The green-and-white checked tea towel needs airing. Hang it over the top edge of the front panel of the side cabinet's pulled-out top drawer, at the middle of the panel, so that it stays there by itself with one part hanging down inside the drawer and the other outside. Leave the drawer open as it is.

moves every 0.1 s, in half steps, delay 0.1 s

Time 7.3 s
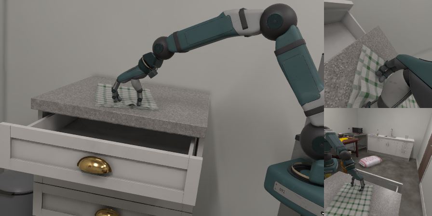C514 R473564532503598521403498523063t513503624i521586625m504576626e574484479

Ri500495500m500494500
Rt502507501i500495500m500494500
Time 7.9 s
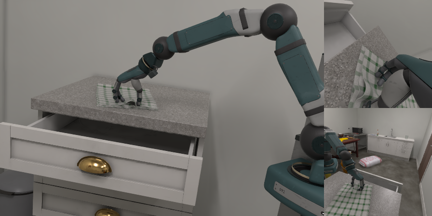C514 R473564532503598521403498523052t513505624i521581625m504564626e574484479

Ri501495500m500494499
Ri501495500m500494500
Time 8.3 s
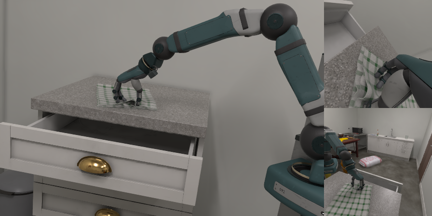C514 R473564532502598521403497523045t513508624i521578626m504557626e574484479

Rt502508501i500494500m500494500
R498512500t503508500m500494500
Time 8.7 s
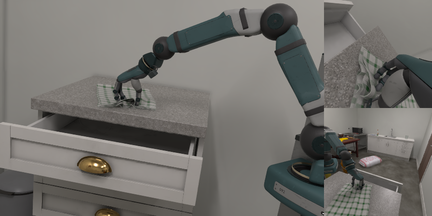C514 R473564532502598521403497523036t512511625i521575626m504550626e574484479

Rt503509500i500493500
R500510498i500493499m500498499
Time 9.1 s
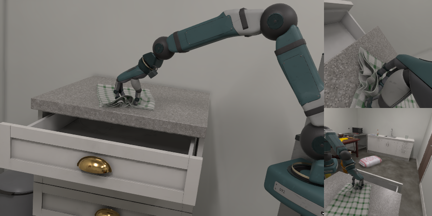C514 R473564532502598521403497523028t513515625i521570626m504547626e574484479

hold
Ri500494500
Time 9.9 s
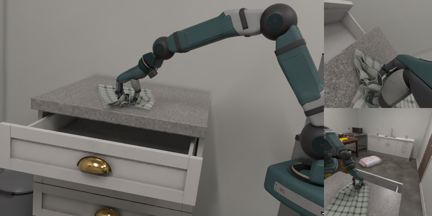C514 R473564532502598521403497523003t515532622i522555623m503544623e574484479

Ri498483492m502491495
Rt504530487
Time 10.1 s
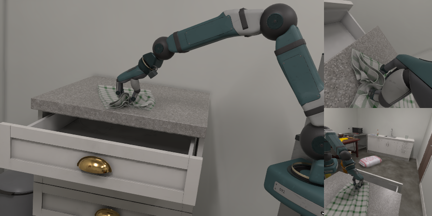C514 R473564532502598521403497523002t515532622i524554623m504545624e574484479

Rt504531487i495484493
Rt504532486i495484493
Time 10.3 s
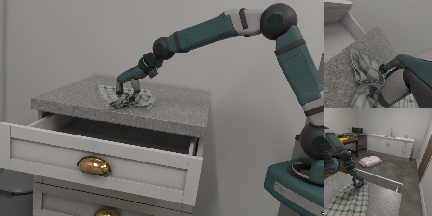C514 R473564533502598521403497523002t515532623i525552623m504545624e574484479

hold
R498500500500500500500t504533485i495483492
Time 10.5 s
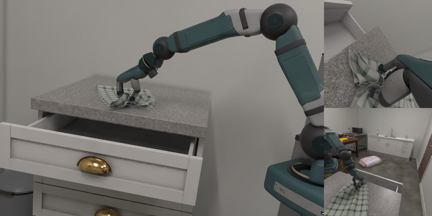C514 R473564532502598521403497523001t515533623i521552623m504545624e574484479

R498494498i501481491
R499486494498500498500
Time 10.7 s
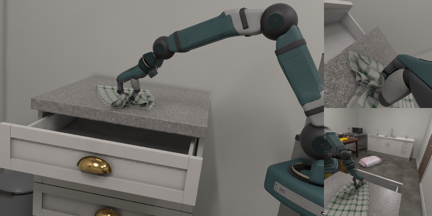C514 R473563532502598521403497523000t516534623i519552623m504546625e575484479

R499464486498500500500
R496440479498500500500
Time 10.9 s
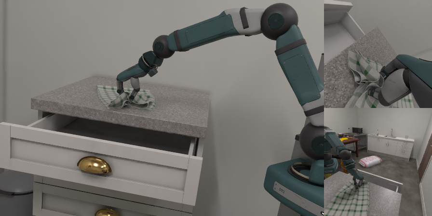C514 R473562532503598520403498522000t517534623i521551623m504546625e575483478

R494420466496500501500
R492408454494500501500
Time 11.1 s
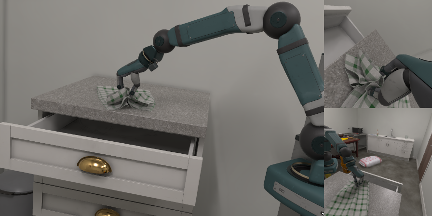C514 R472555529502598519403498522000t517534623i522551623m504546625e577482477

R490404443492500500500
R489404437490502500500
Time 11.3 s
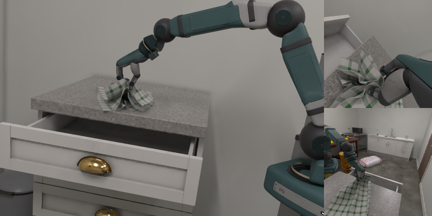C514 R471543523502599516403498522000t517534623i522551623m504546625e579481474

R487410430487502502500
R486414424486504501500
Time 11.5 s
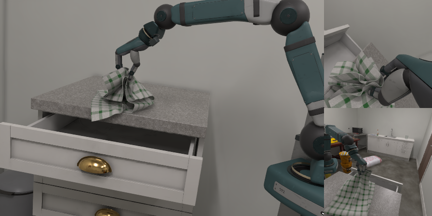C514 R470533516501599512403498523000t517534623i522551623m504546625e580480472

R487418420486506501500
R485420418484506501500
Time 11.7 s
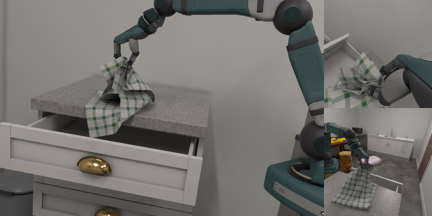C514 R469527510501600508403499525000t517534623i522551623m504546625e580479470

R485426416483506503500
R484434412483506503500
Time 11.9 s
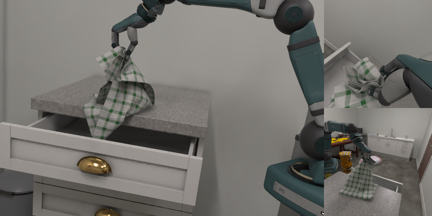C514 R467517499500600501404500528000t517534623i522551623m504546625e580479469

R484448410487502502500
R486464412489498502500
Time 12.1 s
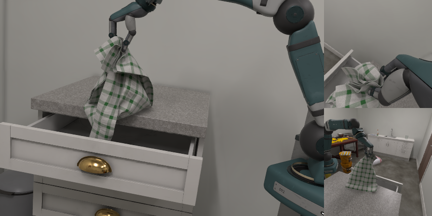C514 R466512492499600497404500529000t517534623i522551623m504546625e579480467

R487478418494494501500
R489488427496492501500
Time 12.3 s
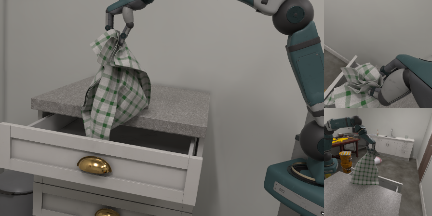C514 R465509484499600494404501528000t517534623i522551623m504546625e578480465

R489494441498492500500
R492498454498494500500
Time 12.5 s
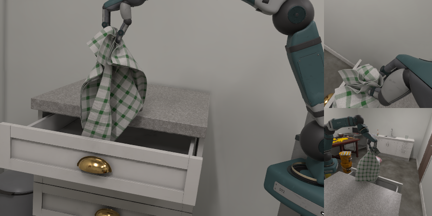C514 R464508476499600493403501524000t517534623i522551623m504546625e578480464

R495500471500496500500
R499500486500498500500
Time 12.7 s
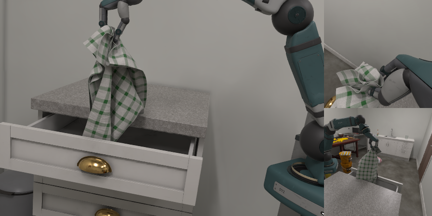C514 R463508472499600493403501522000t517534623i522551623m504546625e577480463

hold
hold
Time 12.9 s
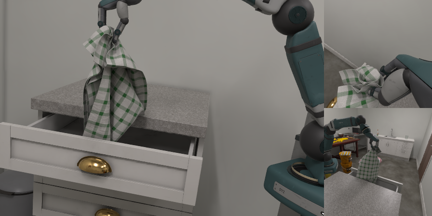C514 R463508472499600492402501522000t517534623i522551623m504546625e577480463

hold
hold
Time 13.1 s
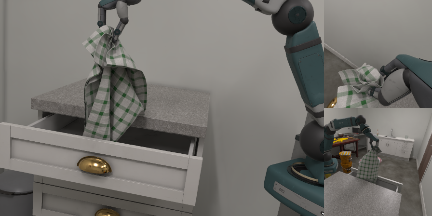C514 R463508472499600492402501522000t517534623i522551623m504546625e577480463

hold
hold
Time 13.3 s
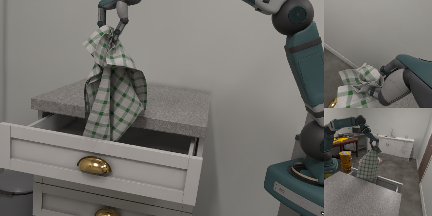C514 R463508472499600492402501522000t517534623i522551623m504546625e577480463

hold
hold
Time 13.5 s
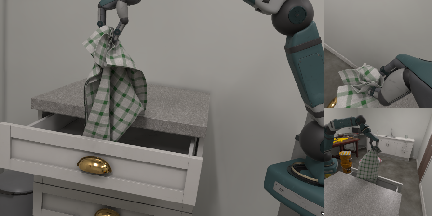C514 R463508472499600492402501522000t517534623i522551623m504546625e577480463

R500518498
R500538498
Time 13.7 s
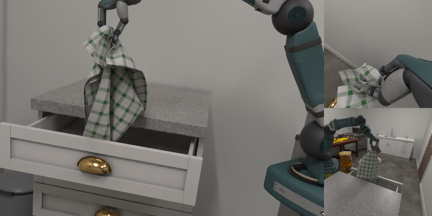C514 R463509472499600492402501522000t517534623i522551623m504546625e577480463

R499558496
R499572494500498502500
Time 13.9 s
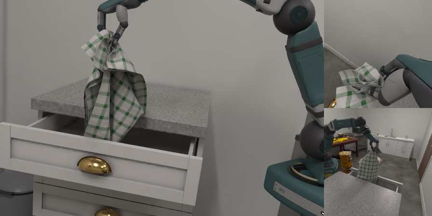C514 R463513472499600492402501522000t517534623i522551624m504546625e579479463

R498584487
R497592481500496500500
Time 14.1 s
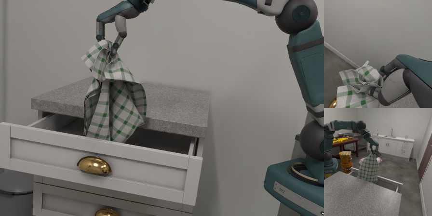C514 R463521471499600492402500521000t517534623i522551624m504546625e580479462

R495594473500494500500
R494592464500492500500
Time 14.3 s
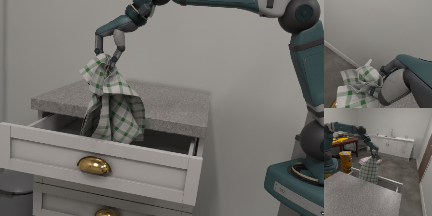C514 R462533468499600492402501519000t517534623i522551624m504546625e580479462

R495586452500490500500
R492582446500490500500
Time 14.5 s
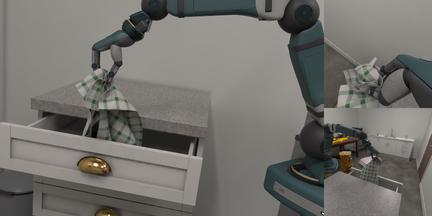C514 R462542464499600493401501516000t518534623i522551624m504546625e579479461

R489578439500488500500
R489576437500488500500
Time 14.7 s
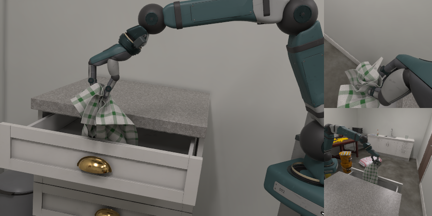C514 R461548459500600493401501513000t518534623i522551624m504546625e576480459

R492576435500488500500
R491578439500490502500
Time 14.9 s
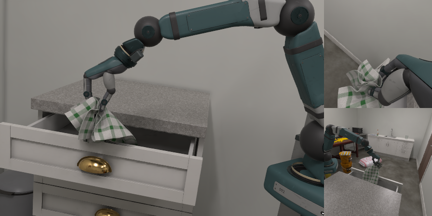C514 R460558451500600493400501508000t518534623i522551624m504546625e574482458

R494582448500492502500
R495586460500494500500
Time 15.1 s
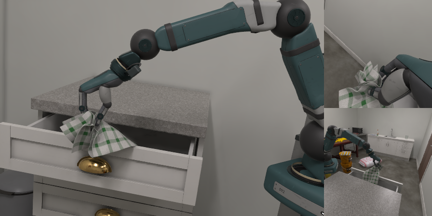C514 R459567446500600493400500505000t518534623i522551624m504546625e571483456

R496584477500496500500
R500578490
